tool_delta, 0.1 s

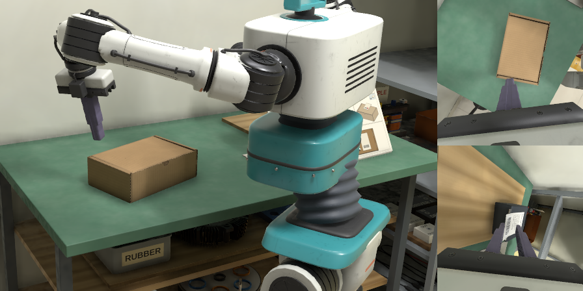R 239 598 2080, 59 62 51, 47 -79 41, 31. L -268 556 1550, 16 97 20, 93 -8 -36, 0. Base. Camera 707, 1 35 94, 100 -4 0

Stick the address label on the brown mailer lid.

R500500500499500500469 B500500500
